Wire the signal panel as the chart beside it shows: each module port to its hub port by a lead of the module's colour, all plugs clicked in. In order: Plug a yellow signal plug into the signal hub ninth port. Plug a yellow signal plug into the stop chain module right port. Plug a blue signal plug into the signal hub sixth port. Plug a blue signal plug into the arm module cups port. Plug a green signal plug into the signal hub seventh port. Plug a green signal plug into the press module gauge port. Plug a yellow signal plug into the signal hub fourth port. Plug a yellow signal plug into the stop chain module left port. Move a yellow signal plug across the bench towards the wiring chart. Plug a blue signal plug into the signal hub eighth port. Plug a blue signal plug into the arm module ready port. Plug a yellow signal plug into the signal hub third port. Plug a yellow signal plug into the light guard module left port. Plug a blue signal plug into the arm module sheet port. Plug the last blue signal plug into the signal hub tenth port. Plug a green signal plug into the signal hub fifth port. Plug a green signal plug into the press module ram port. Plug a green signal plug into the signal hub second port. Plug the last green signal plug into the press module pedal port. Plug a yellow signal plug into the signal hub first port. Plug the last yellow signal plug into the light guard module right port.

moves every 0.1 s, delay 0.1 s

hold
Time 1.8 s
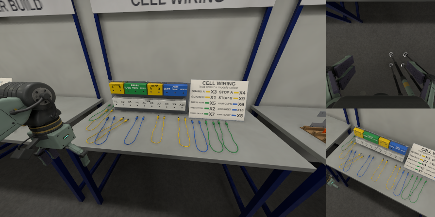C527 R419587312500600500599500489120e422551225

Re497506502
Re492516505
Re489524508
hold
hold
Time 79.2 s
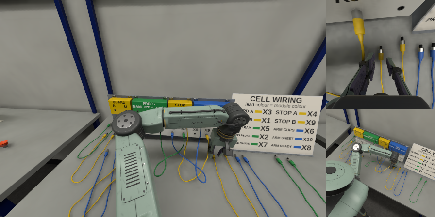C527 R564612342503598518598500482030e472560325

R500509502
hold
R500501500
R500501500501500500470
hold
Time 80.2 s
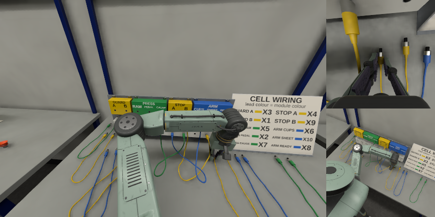C527 R564616343503598519598501483014e473562326

hold
R500492500e500494498
R502482499e502489497
R507467494e508483497
R512456488500499499500e512479497
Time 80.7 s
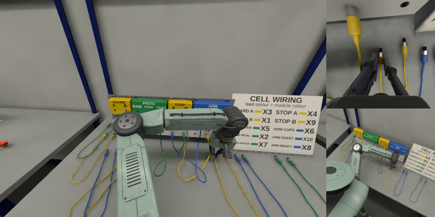C527 R564613343503598519598501483014e473560325

R507449488e509475494
R497445491e502475490
R488445496500499500500e497477488
R481446498e491479486
R473450501500499500500e485482485
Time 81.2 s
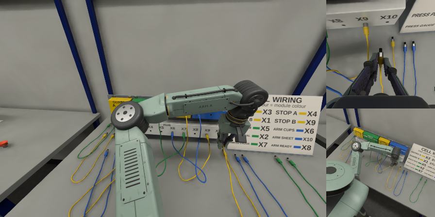C527 R565587339504598519599499484014e475548322

R466456502500499500500
R457464505
R451473506500499501500
R446482507500498501500e464505481
R444489507e463508480
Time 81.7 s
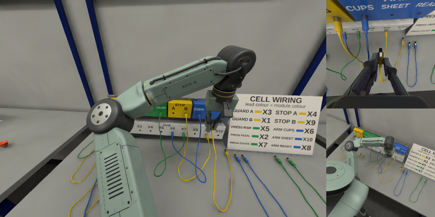C527 R546566340504598520599499485014e463544314

R442493508500499501500e460505473
R443495509500499501500e461501468
R442497508e463503467
R442497508500499500500e466501463
R444498508500499500500e471504467
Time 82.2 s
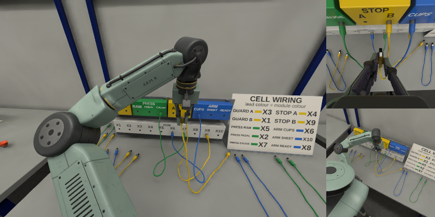C527 R517562344503598520599499487014e443546299

R445500509501498501500e475503467
R446509512e477506469
R450519514e478513474
R461532515500499500500e482515480
R472543517e485513482
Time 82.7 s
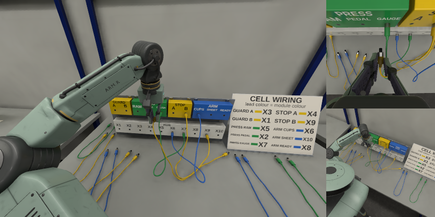C527 R489565349503598521599499489014e430550283

R485550517e489516491
R494552516501499500500
R500548514
R502540512
R502530509
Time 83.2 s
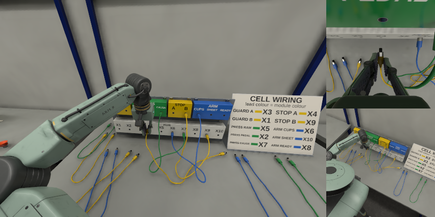C527 R481589357503598521600499491014e424560280

R501521506e499507502
R500510503e499501499
Re500500500
hold
hold
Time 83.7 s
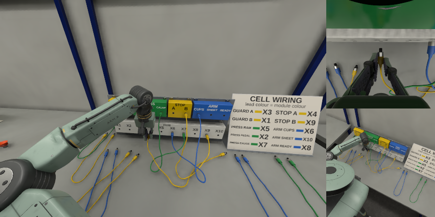C527 R481599360503598521600499491014e423565281

hold
R501499500500499500500
R501499502501499501500
R501499504
R501499505
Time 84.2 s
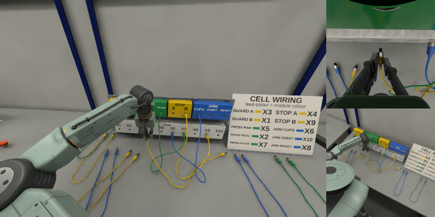C527 R481598360502598521600500492014e424564281

R501500505
R501500506
R500500506
R500500506
R500500506
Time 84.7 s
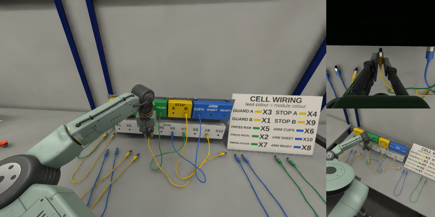C527 R482598363502598522600500492014e425564284

R501500506
R501500506
R501500507
R501500508
R501500509
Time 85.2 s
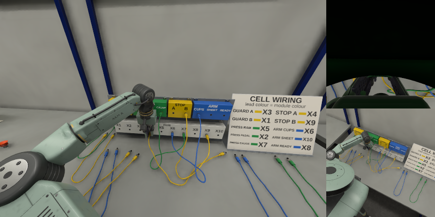C527 R482598365501598521600500492014e426564286

R501500509
hold
hold
R500500502
R500500501502500500516
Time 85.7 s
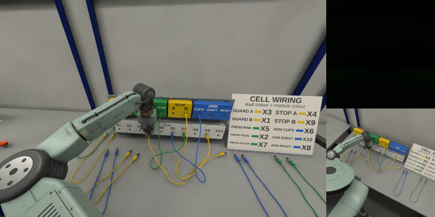C527 R482598367501598520600500492014e427564287

R500500500
hold
hold
hold
hold
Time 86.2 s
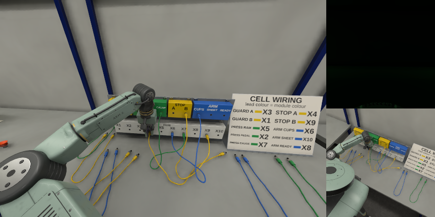C527 R482598366501598521600501492015e426564286

hold
hold
R500499500
R500492498
R500484494e501490496
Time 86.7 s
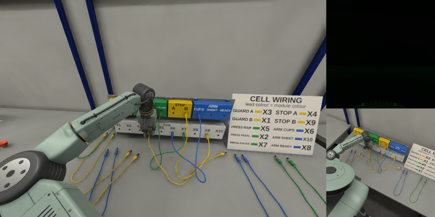C527 R482598366501598522600501492030e426564286

R499476488e500486491
R498472482e499486489
R498470479e498487487
R498470478e498486486
R499467473e498485484
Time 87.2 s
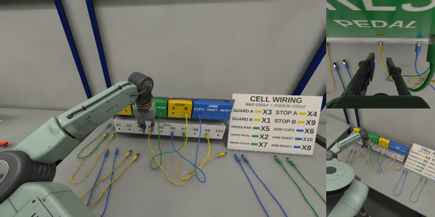C527 R481585359501597522600501492030e426558282

R503465469499502499500e499485484
R514466466499506499500
R528471467499510500500
R541481473499513501500
R550491478499516500500e514488517
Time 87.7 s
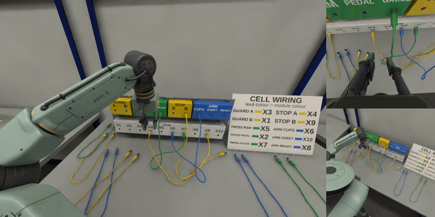C527 R489568343504598522598500482030e426551276

R556498483499518500500e517489523
R558503487499518500500e520490528
R558505489499518500500e523492531
R556506490500518500500e525493531
R556507490500518500500e528494532
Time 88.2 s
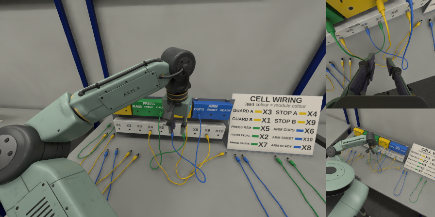C527 R517568335509598519588501453030e435545287

R557507491500518500500e531493532
R558508491499519500500e536502540
R556510493499519499500e539511544
R554517499500519499500
R549525506500518500500
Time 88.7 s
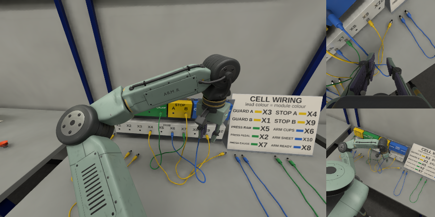C527 R546573331514598514568501427030e452544307

R543534513500517500500
R537539519500515499500
R531543524500513499500e521524521
R526543525500512500500e518523517
R522543525501511500500e516523515
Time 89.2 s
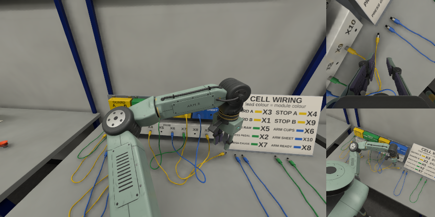C527 R566591339516598509546501411030e469553321

R519539523501510500500e514522513
R513529517501507499500
R508520512501504499500
R503509506
R501503503
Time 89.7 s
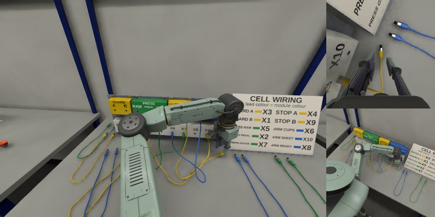C527 R574606348517598507533501406030e476563327

R500500501500500500500
hold
hold
R500507499
R501515499499499500500
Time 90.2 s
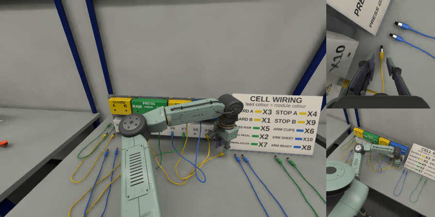C527 R574607348517598508533501406030e476564328

R503521500
R504521500499500500500
R503515500e500504501
R501509500e500500500
R500503500
